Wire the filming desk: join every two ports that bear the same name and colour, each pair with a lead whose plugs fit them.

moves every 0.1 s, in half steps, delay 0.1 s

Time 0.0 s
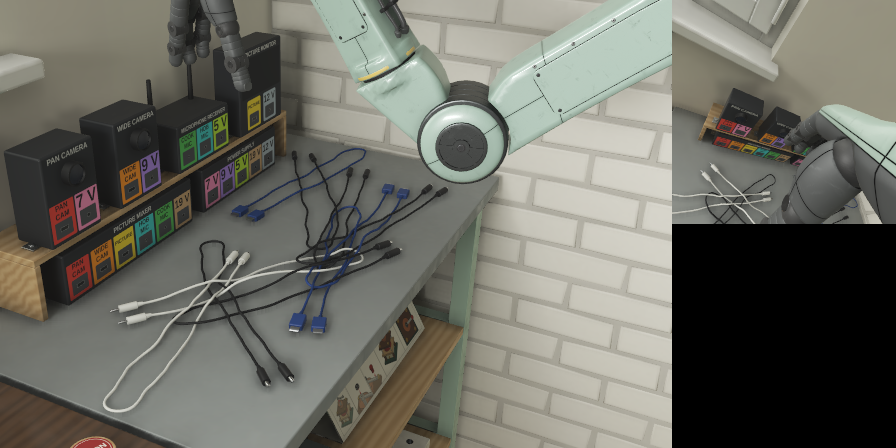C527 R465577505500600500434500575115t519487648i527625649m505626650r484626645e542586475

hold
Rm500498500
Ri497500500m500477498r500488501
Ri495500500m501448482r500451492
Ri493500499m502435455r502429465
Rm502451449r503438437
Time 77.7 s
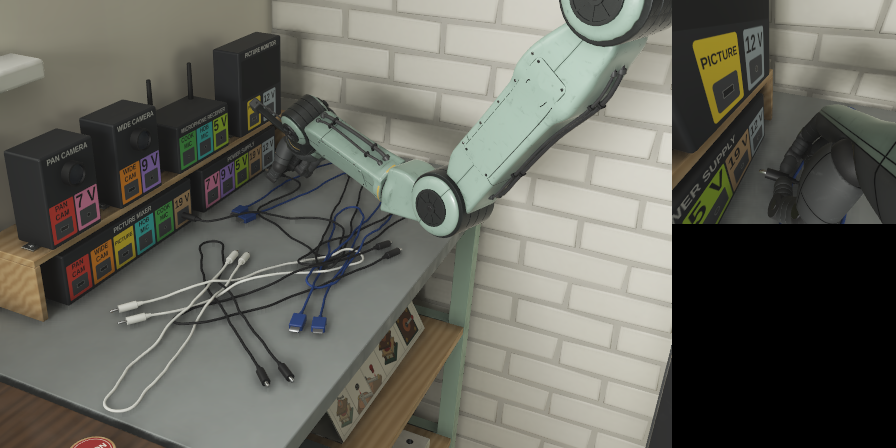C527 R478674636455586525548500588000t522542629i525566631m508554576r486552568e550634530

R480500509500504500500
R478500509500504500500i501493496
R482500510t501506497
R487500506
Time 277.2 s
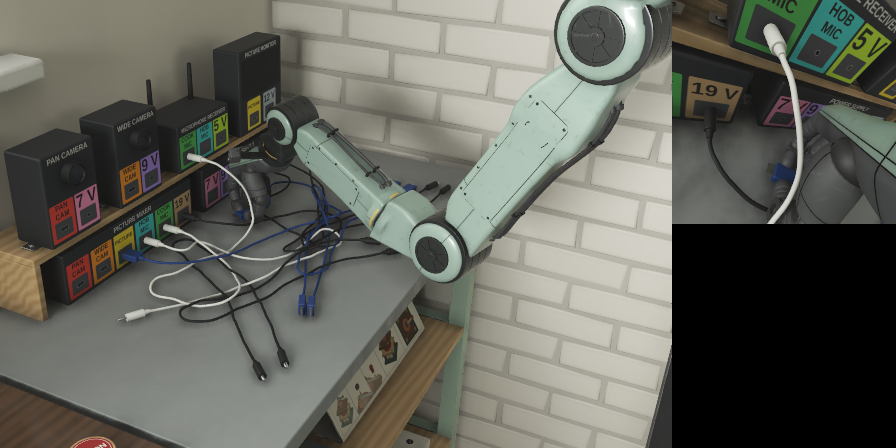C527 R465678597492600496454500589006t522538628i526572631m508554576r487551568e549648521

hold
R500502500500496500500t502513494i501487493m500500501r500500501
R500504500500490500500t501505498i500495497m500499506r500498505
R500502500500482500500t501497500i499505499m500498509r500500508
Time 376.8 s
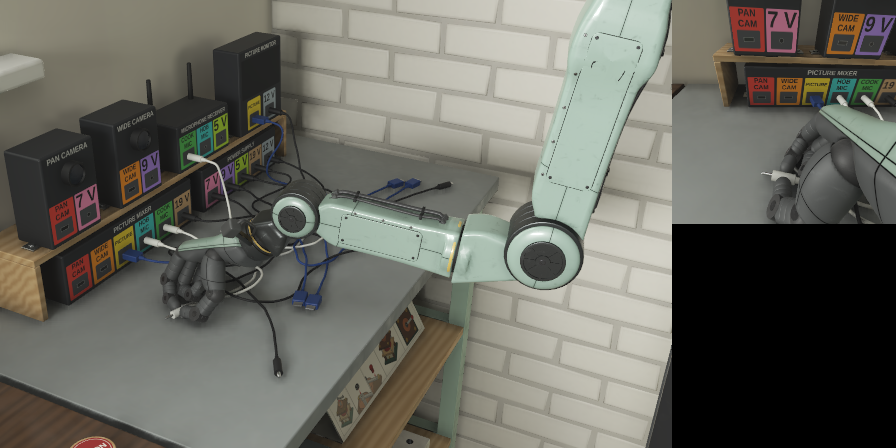C527 R447678514461585465433500574000t523541628i525566631m508553587r486548577e575632492

R500496500m500500496r500500497
R500488500m500500496r500500497
R500478500m500500496r500501497
R501480502t500503499i501497499m500500496r500501497
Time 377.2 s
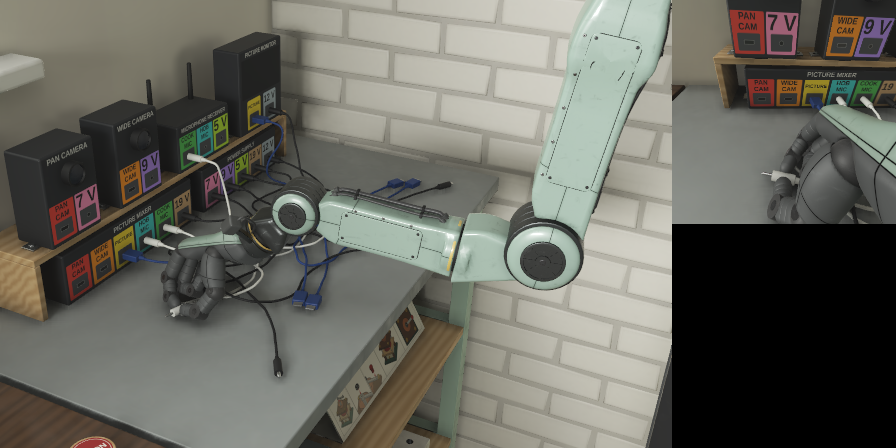C527 R447677514461585464433500574000t523541629i525566631m508553582r486548573e576632492

Rm500500498r500502498
R500498500m500500501r500501500
hold
hold
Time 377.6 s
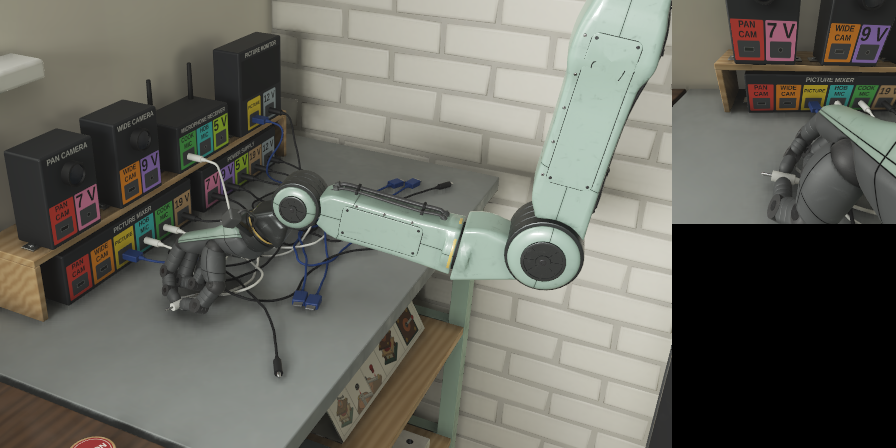C527 R447674514461585464433500574000t523541629i525566631m508553580r486550571e576632492

R503478508t500505498i500495497
R506454517500504500500t500506498i500494497m500500498r500501499
R512442536500516500500i501494497m500500497r500501497
R517442551499528498500m500500496
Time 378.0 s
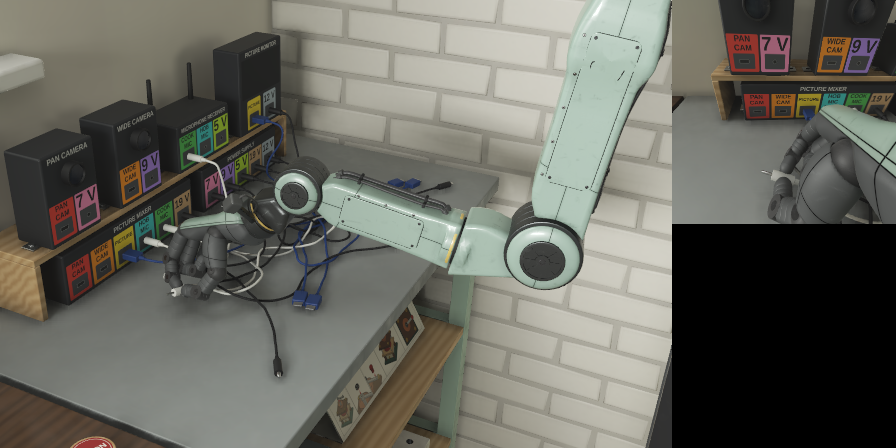C527 R448668517460585466435500576000t522541629i525565631m508553580r486551571e576632492

R522446565499536498500t501507497i502493497m500501497
R524452572499540498500t501509496i502492496r500501499
R525458576499540496500t501510496i501491495m500501499r500501499
R523462577499540496500t501511495i501490494
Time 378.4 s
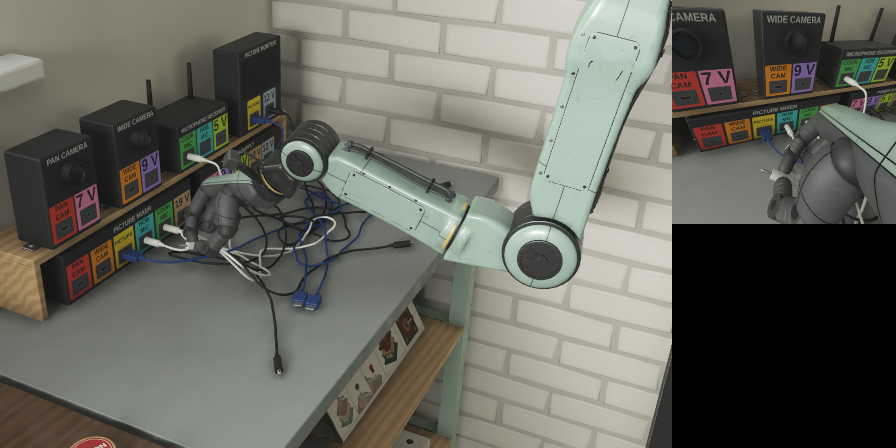C527 R453657532453585477458501591000t523541629i526565631m508554577r486552568e575632493

R522466579499540498500t501512494i501489493m500500499
R521472582499540498500i502488493
R521474582499540496500
R519476582499540496500t501512494
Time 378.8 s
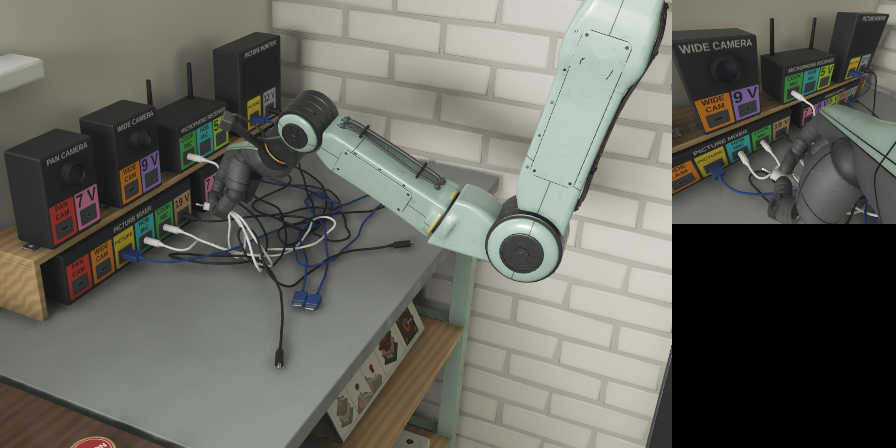C527 R458649550449585490487503599000t523542629i525565631m508554576r486552568e570631495

R518478585499542498500
R515482583499542498500
R513486584499540496500
R510488585497540497500
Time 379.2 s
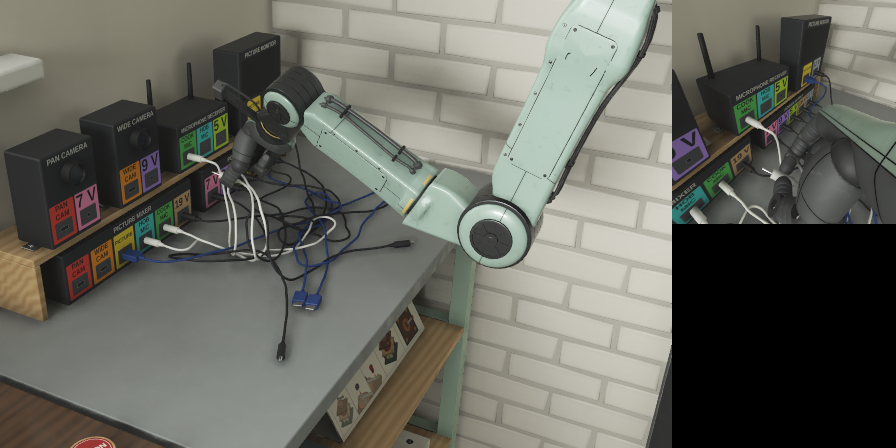C527 R461645569449586505518505598000t523542629i525565631m508554576r486552568e562629500

R506492589497540499500
R499498587499538498500
R491504579499532498500
R482510567500522500500
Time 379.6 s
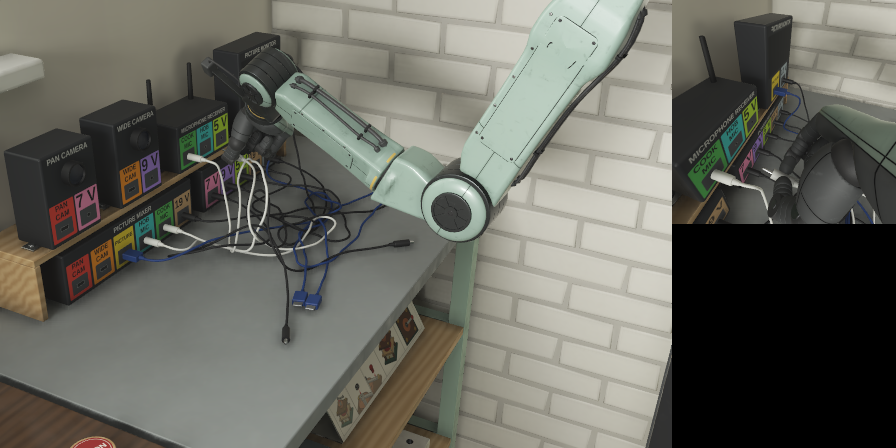C527 R462644589454587517545507589000t523542629i525565631m508554576r486552568e550624509

R480514547500512500500
R481514525
R488508508
R496502501t501511495i502490494
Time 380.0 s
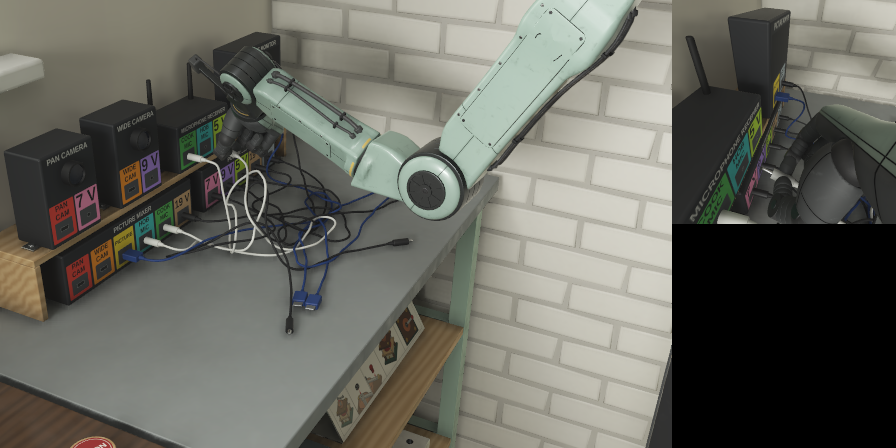C527 R458647598455587520552507585000t523542629i525565631m508554576r486552568e543619515

Rt500507497i501493496r500500499
Rt500506498i501494497
hold
hold
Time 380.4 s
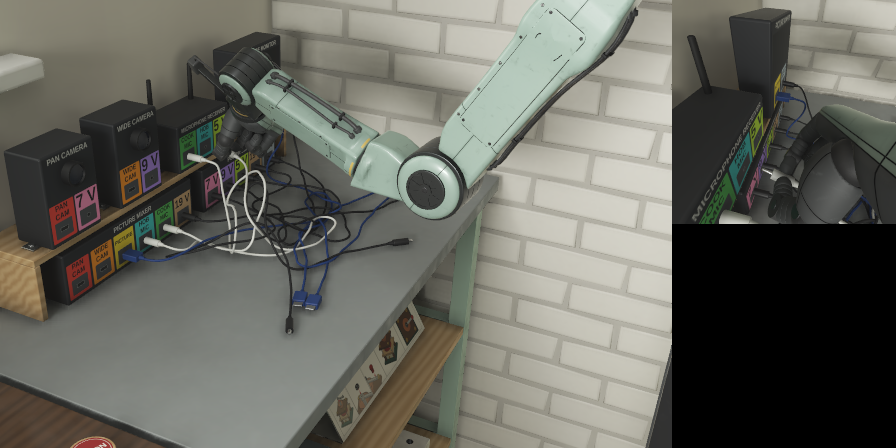C527 R458647598455587520552507585000t522541629i525565632m508554576r486552567e542619515

hold
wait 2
R489500506498486494500
R481500513496472489500
R481498513497480492500t501507497
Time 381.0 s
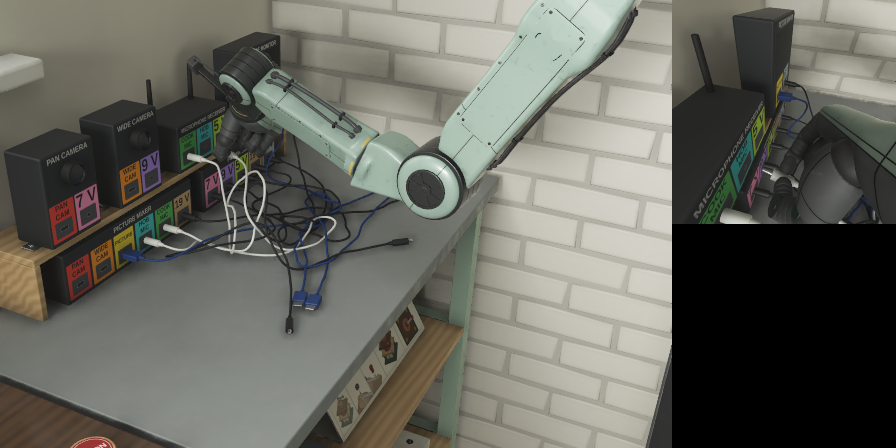C527 R457647598456588518549507587000t522541629i525565632m508554576r486552567e542619516

R484500509t501508496i502492495
R485498505t500507497i501494496
R491500503
R494500502t501506497
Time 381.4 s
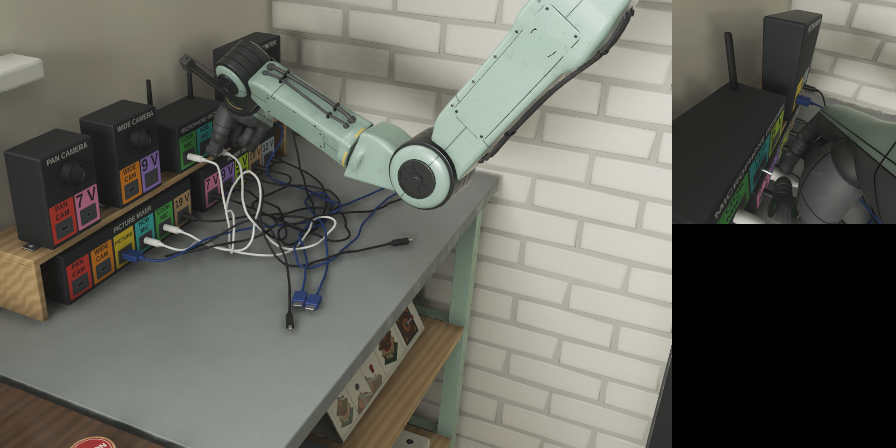C527 R453647600457589513541506591000t522541629i525565632m508554576r486552567e539616519

R495500504
Rt502507497i502492496
Rt502509496i502491495
Rt502510496i502490495
